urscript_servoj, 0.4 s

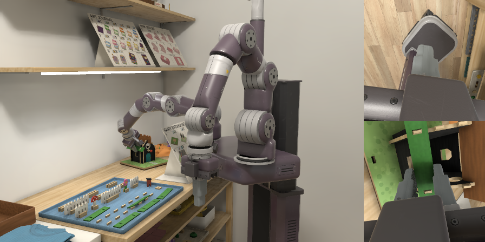R joints 65 82 -7 53 -66 46 36, 201 -827 110, -43 -61 -66, -63 -32 71, 27. L joints 25 -9 45 114 0 30 3, 300 299 193, 0 0 -100, 48 -88 0, 0. Torso joints 746. Base. Camera 685 1183 550, -35 -93 -14, -93 36 -1
servoj([1.1287, 1.4314, -0.1268, 0.9300, -1.1464, 0.7995, 0.6248]) # right
rq_move(182) # right
servoj([0.4394, -0.1495, 0.7792, 1.9872, 0.0085, 0.5239, 0.0568]) # left
rq_move(255) # left
set_torso([0.746])
set_base([0.000, 0.000, 0.0000])

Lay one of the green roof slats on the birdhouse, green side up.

servoj([1.1319, 1.4364, -0.1275, 0.9242, -1.1454, 0.7984, 0.6203]) # right
rq_move(141) # right
